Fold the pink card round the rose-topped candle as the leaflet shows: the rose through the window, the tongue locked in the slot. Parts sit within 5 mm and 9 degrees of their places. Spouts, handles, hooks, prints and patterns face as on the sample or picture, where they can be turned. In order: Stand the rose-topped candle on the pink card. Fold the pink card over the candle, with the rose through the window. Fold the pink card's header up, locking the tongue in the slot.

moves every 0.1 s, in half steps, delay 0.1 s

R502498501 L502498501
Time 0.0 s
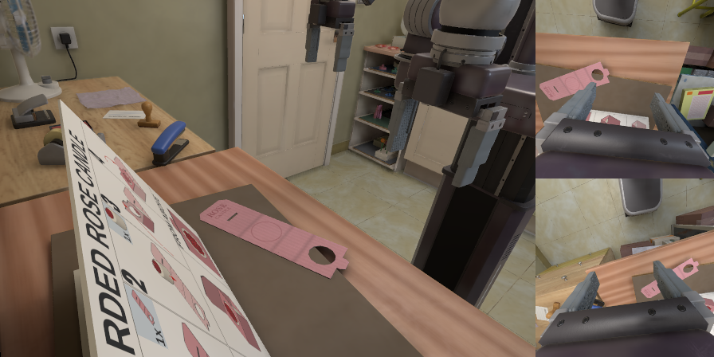C531 R541537443501600500549500413094e588433463 L559546344500600500549500413094e608445367

B502496503
B508487512
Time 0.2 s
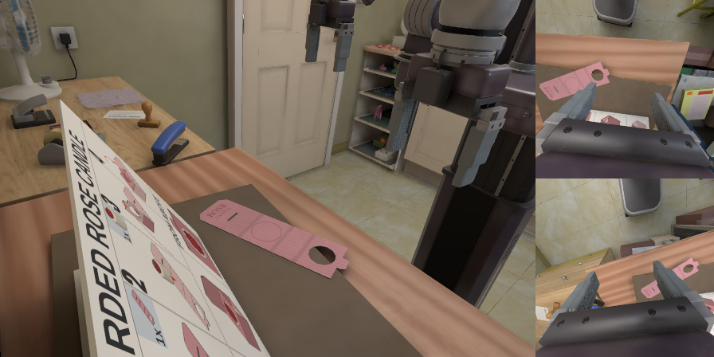C531 R541537443501600500549500413094e588433463 L559546344500600500549500413094e608445367

B517475525
R493502506 B525464537
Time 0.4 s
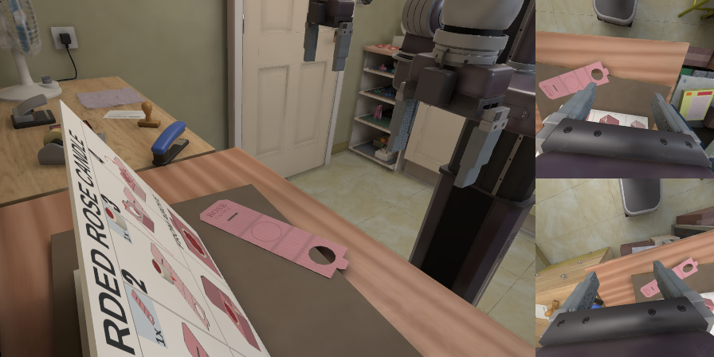C531 R539536442500600501551500414094e585433463 L560546343499600500551500414094e607445367

B531455545
B534450549
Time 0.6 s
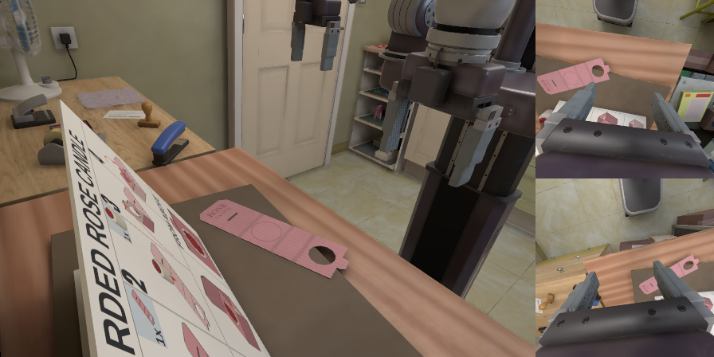C531 R529536441500600500556500417094e576433464 L556546344499600500556500417094e603445370

B536449551
B534451549
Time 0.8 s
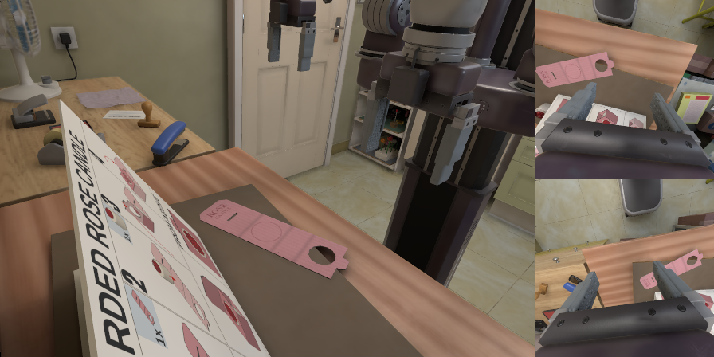C531 R516537439501600500562500421094e563433465 L550546344500600500562500421094e596445373

B530457544
B523466535
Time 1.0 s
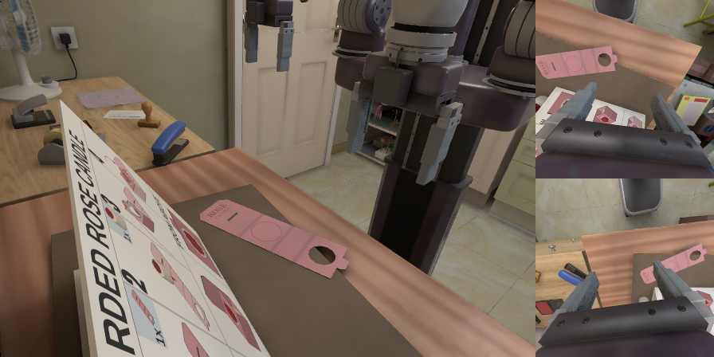C531 R505537436501600501567500426094e550433465 L545546343500600500567500426094e590445375

B516477523
B507489511
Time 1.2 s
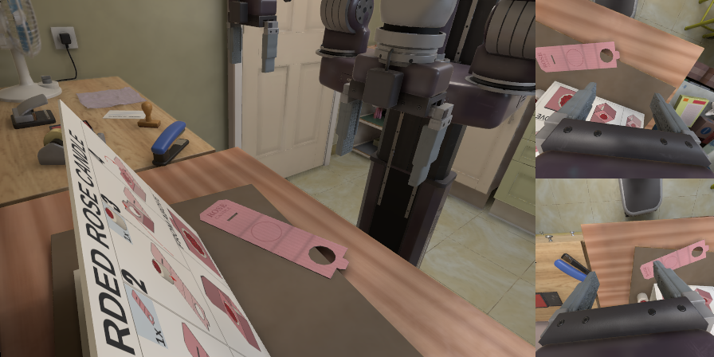C531 R498537432501600501571499429094e541433464 L542546342500600500570500429094e585445376

hold
hold
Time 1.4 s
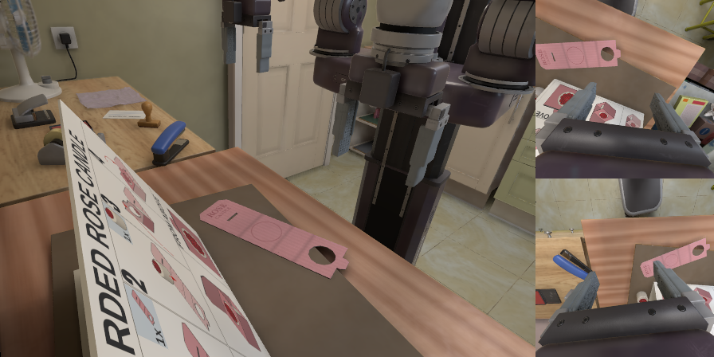C531 R496537432501600501571500430094e538433464 L542546342500600500571500430094e583445377

hold
hold
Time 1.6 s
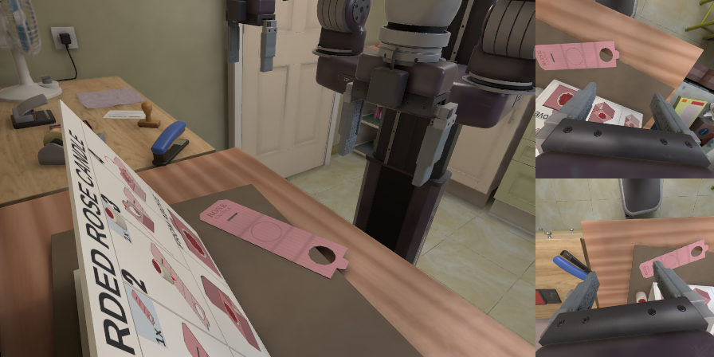C531 R498536432501600501571500430094e538432464 L544546342499600500571500430094e584445377

hold
hold
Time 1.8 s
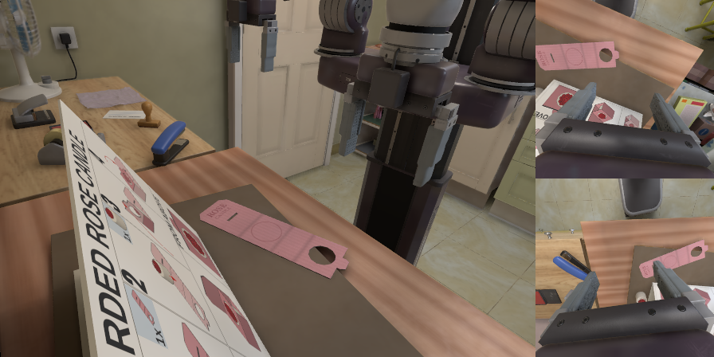C531 R498536432501600501571500430094e537433463 L543546341500600500571500430094e583445377

hold
hold
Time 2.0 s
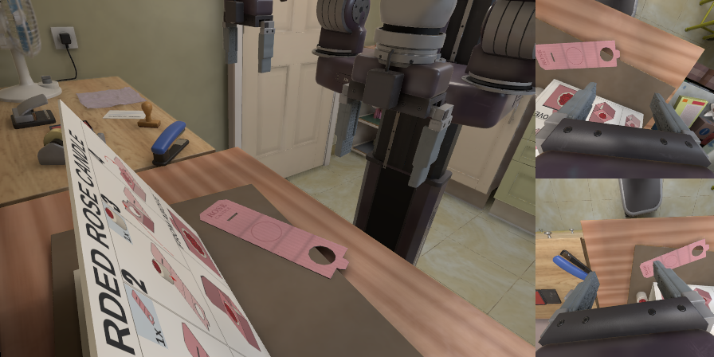C531 R497537432501600501571500430094e537433463 L542546341500600500571500430094e583445377

hold
hold
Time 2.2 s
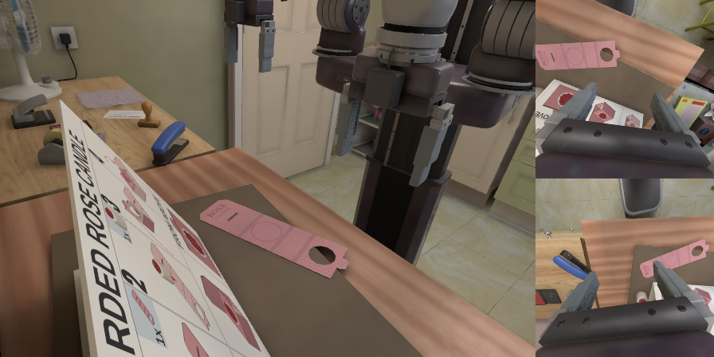C531 R497537432501600501571500430094e537433463 L543546342500600500571500430094e583445377

R484510485496492500500 L501510503500510500500
R467524468490482503500 L502524507500520500500
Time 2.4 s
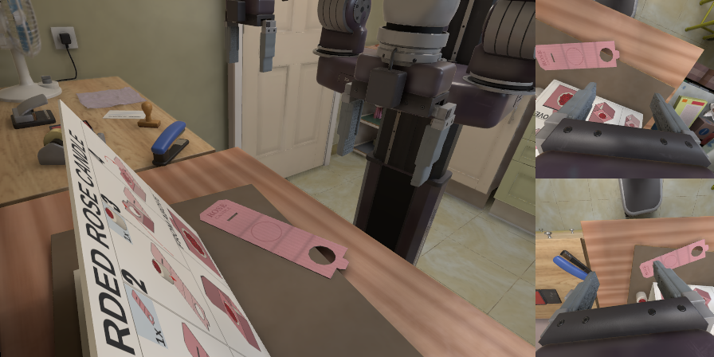C531 R497537432501600500572500430094e537433463 L543546342500600500571500429094e583445377

R454536453488474504500 L505536510500530500500
R447542442483470506497 L506542513500536500500
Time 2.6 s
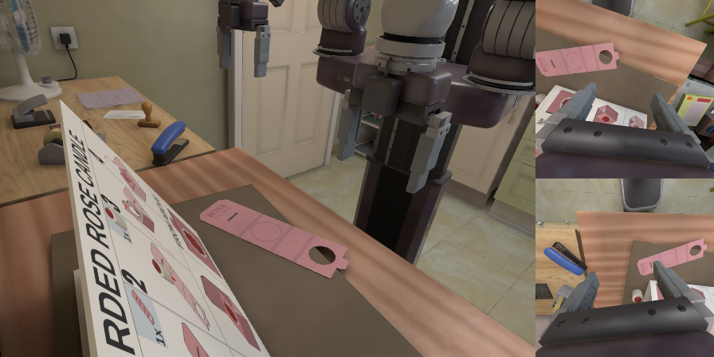C531 R493540427500600496577498436094e534434461 L543549342500600500564500423094e582446376

R444544438481466506500 L506544513500538500500
R444544440481466506500 L508544514500538500500
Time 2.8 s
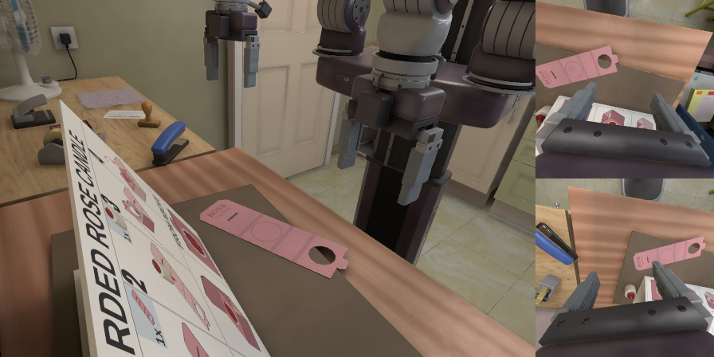C531 R487545421500600490584495445091e528437457 L543554343500600500553500415094e581447375

R442544439482466508500 L508542514500538500500
R442544438482466508497 L505542515500538500500
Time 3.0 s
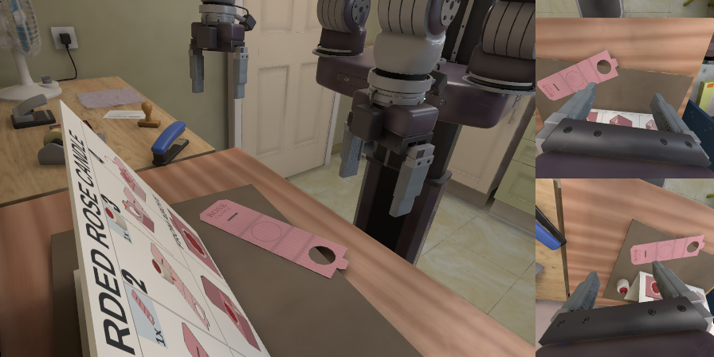C531 R481549414500599484590493456091e522441453 L544559344500600500541500409094e579449374

R442544438480466507500 L505544515500538500500
R442544438481468506500 L506544513500538500500
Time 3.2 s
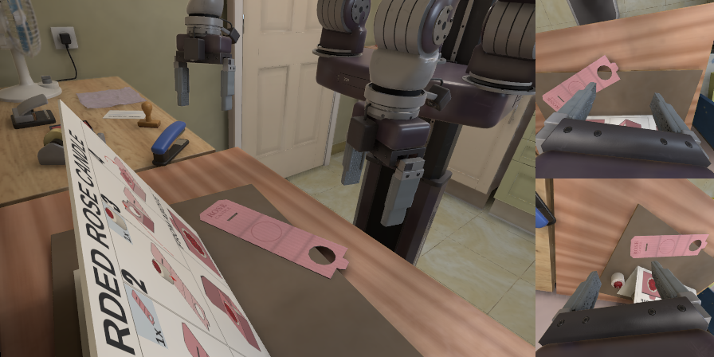C531 R475554407500598478595493468088e516446449 L544564346500600500528500404094e578451373

R442544438480468507500 L508544514500538500500
R444544438480466507500 L506544513500538500500
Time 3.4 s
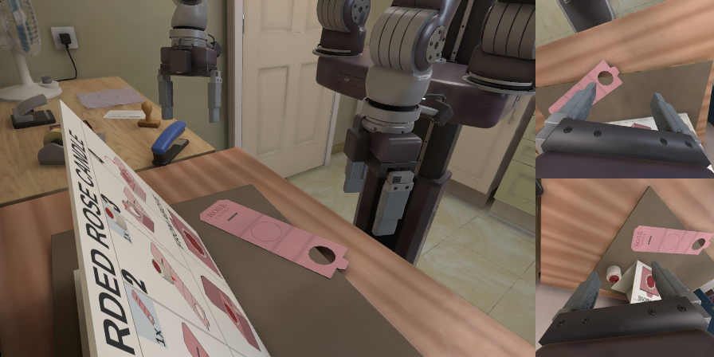C531 R469559401502596472598492480088e510452446 L544568347500600500514500401094e576454373

R444542438480466507500 L506544513500538500500
R444542438481466506497 L507544511500538500500
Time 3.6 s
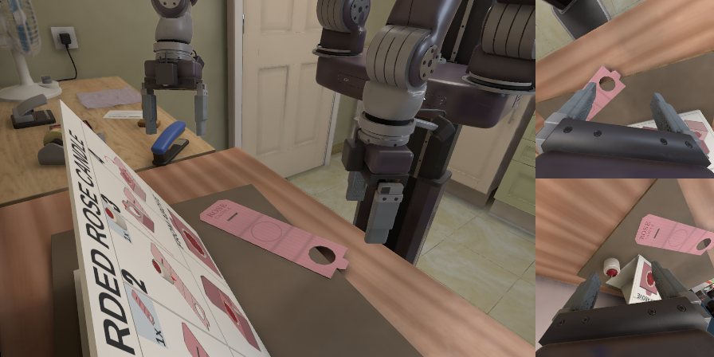C531 R463564394504594466599493493088e504459443 L545573348501600500500500400094e574456372

R444542438481466506500 L507544511500538500500
R446544439480468507497 L508544514500538500500
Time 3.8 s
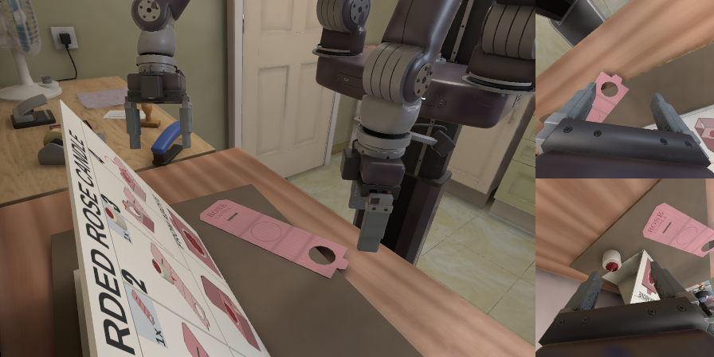C531 R457568388507592461600494505085e499468440 L545578349501600500486500401094e572459371

R452550441483472506500 L506544513500538500500
R463556445485476505500 L506544513500538500500
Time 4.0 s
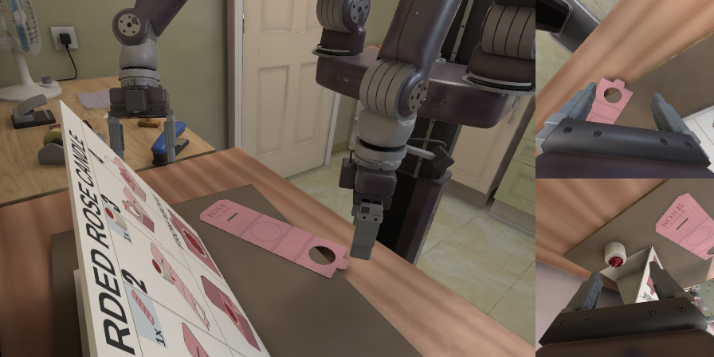C531 R452573381511589456599497517082e494477438 L546583351501600500472500404094e570463370

R481556459490486505500 L507546511500536500500
R497550473 L507546511500532500500
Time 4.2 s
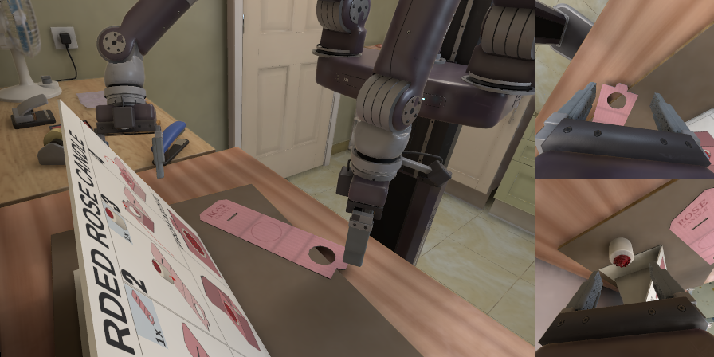C531 R448579376514587453597498525082e490489436 L546588352501600500459500409094e568466369

R505530487 L507548509500522500500
R505510498497500501497 L505546504
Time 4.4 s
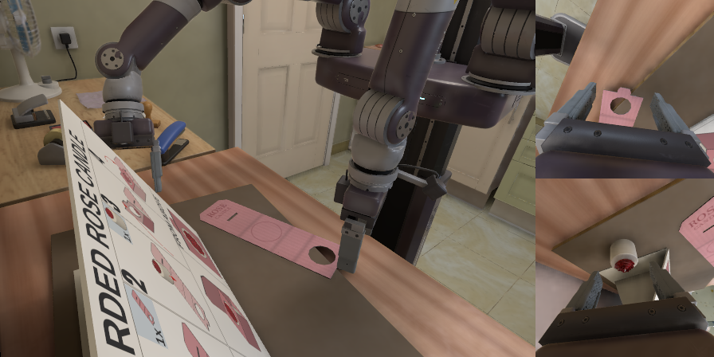C531 R448584373513587452597499526082e489495434 L546593353502600500450501414094e566470368

R504498501 L504528501
L502510501
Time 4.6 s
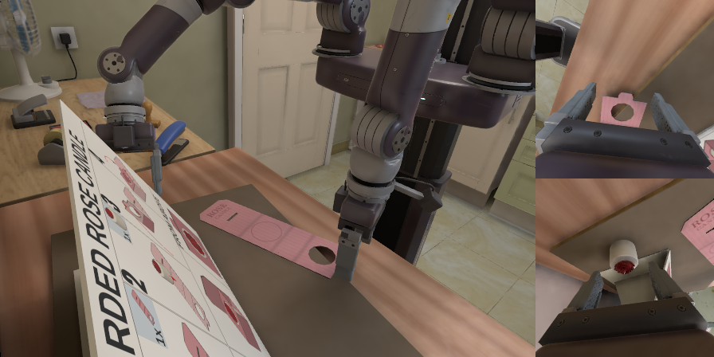C531 R448585373513587452597500526079e489497434 L546598353502600500448501415094e564474367

L502500501499500502500
L502498501
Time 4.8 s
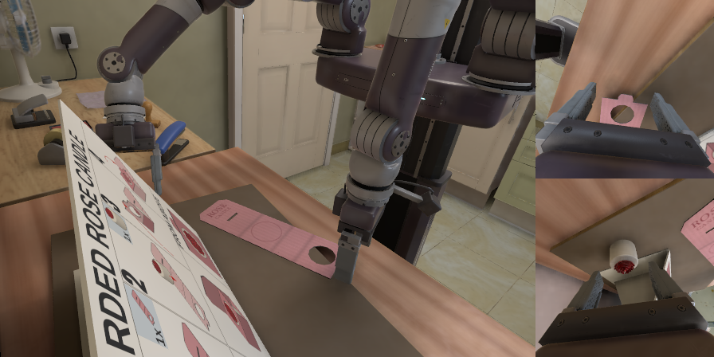C531 R448585373513587452597500526079e489496434 L546599353501600499448500415094e564476367

hold
hold
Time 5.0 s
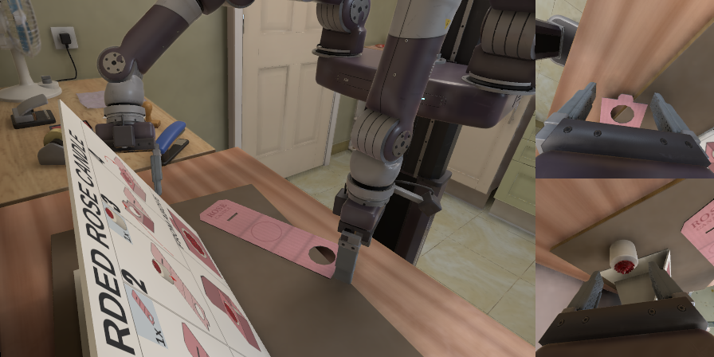C531 R448585373513587452597500526079e489497434 L546598353501600499448500415094e564475367

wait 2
R504496501
L504496501
R504496501
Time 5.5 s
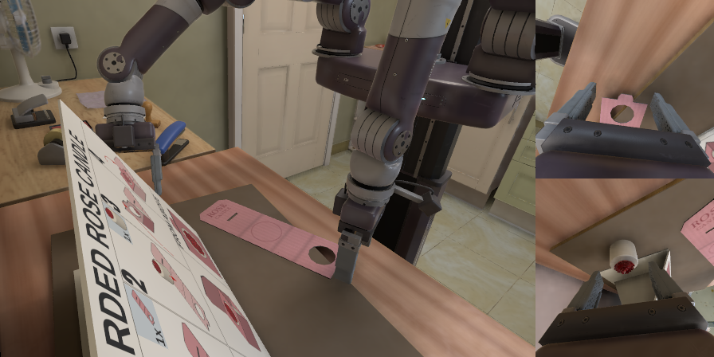C531 R448585373513587452597500526079e489496434 L546598353501600499448500415094e564475367

hold
hold
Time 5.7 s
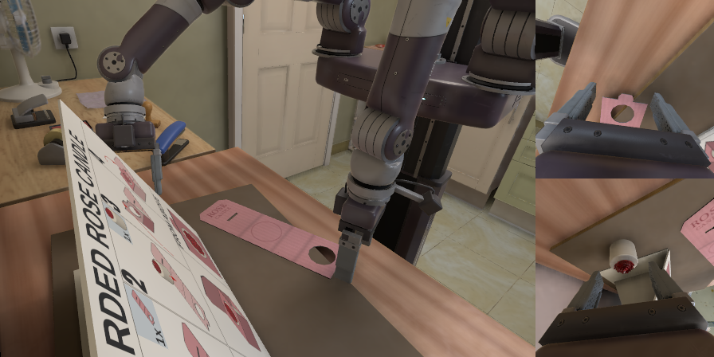C531 R448585373513587452597500526079e489496434 L547598353501600499448500415094e564475367

hold
R504516495 L498512499500500500469
R504534489 L493524495501500503460
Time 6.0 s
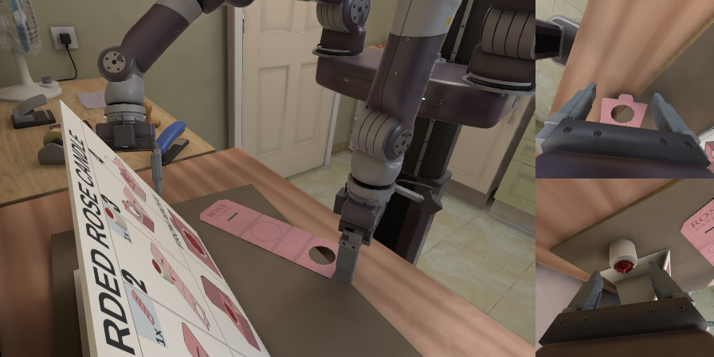C531 R448585373513587452597500526079e489496434 L547598353501600499448500415094e564475367

R506548485 L493522497501500503474
R506548483 L496512500499500502487
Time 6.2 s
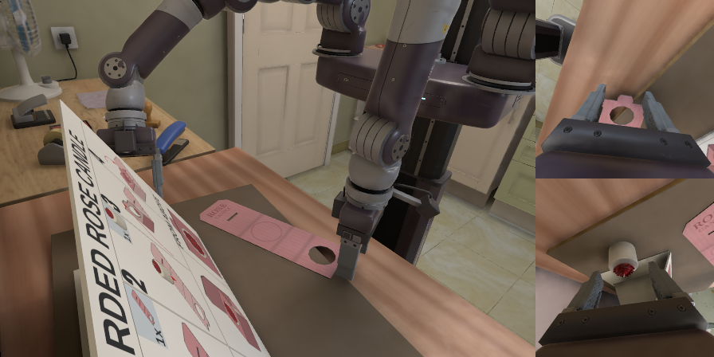C531 R449588372513587452597500526079e489500433 L546601353500600500448500415054e563478366

R508546484 L499504504
R508538486 L503500503500500500500
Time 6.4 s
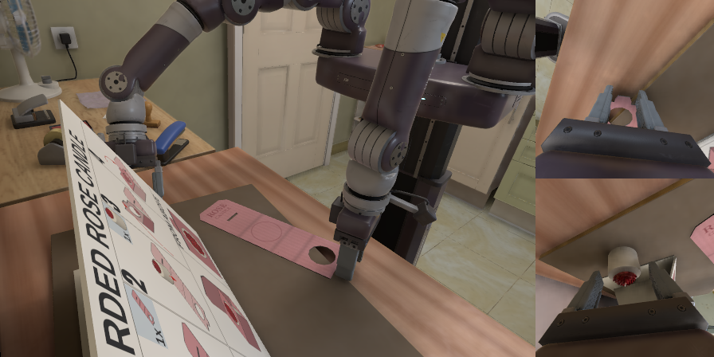C531 R449594370513587452597500526079e489505432 L545602352500600500448500415041e563479366

R505522493
R503506499
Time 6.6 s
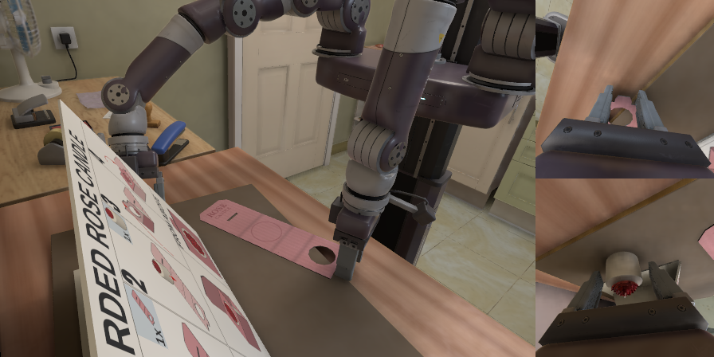C531 R450598369513587452597499526079e489511431 L545602352500600499448499415041e563479366

hold
R502498501500500500474 L501500503500500500485
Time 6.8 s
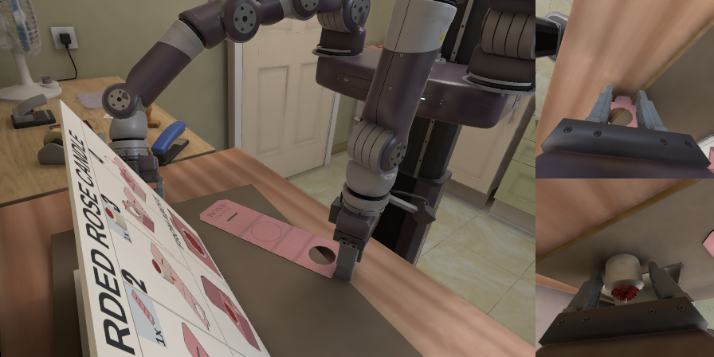C531 R450599368513587452597500526079e489512431 L545602352500600500448499415041e563479366

hold
hold
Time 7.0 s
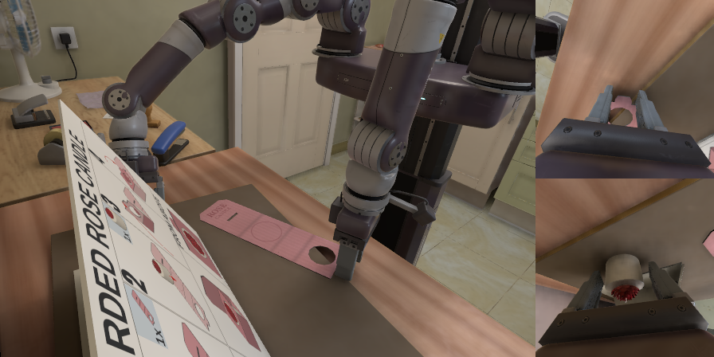C531 R449599368513587452597500526070e489512431 L545602352500600499448499415030e563479366

L503500503500500500497
hold
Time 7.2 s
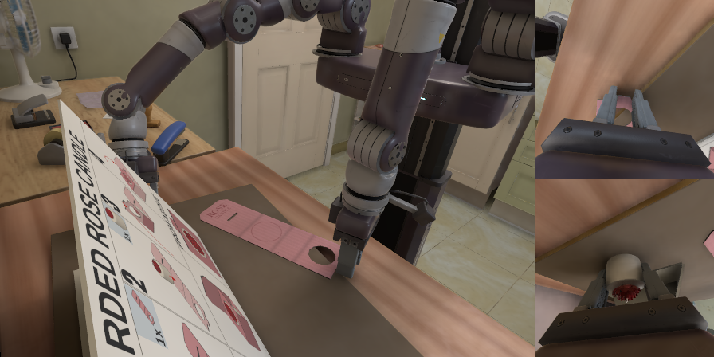C531 R449599368513587452597500526057e489512431 L545602352500600499448499415028e563479366

R503496503500500500495
hold
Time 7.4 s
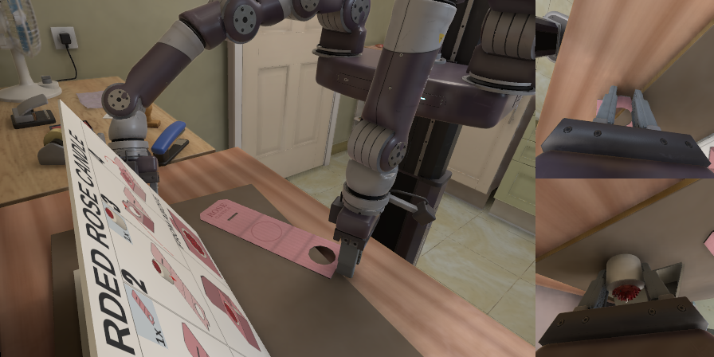C531 R449599368513587452597500526057e489512431 L545602353500600499448499415028e563479366

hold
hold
